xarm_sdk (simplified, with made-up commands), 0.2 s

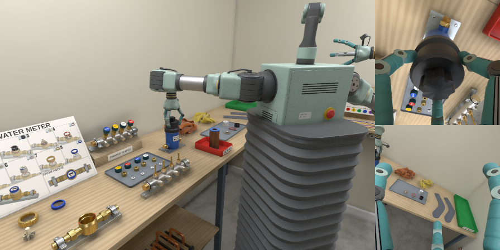R 305 -420 543, 76 65 -7, 65 -76 -1, 142, tips 0 -82 147, 71 41 147, -71 41 147. L 524 417 156, 0 0 -100, -3 -100 0, 70, tips 0 43 146, 38 -20 146, -37 -22 146. Base. Camera -705 642 575, 92 -24 -33, -25 -97 0
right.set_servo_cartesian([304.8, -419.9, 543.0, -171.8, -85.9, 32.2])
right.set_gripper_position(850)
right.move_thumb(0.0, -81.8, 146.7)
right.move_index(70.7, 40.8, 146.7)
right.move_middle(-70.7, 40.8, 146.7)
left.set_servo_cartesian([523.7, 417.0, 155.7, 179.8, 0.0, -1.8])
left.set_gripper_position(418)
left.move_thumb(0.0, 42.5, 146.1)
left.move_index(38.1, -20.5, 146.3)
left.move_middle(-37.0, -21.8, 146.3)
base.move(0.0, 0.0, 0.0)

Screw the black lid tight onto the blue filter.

right.set_servo_cartesian([304.3, -420.1, 543.1, -172.5, -85.9, 32.9])
left.set_servo_cartesian([523.2, 418.0, 156.7, 179.8, 0.0, -37.8])
left.set_gripper_position(327)
left.move_thumb(0.0, 24.5, 142.1)
left.move_index(15.1, -8.9, 139.4)
left.move_middle(-13.2, -10.4, 139.2)
base.move(0.2, 0.1, 0.0)
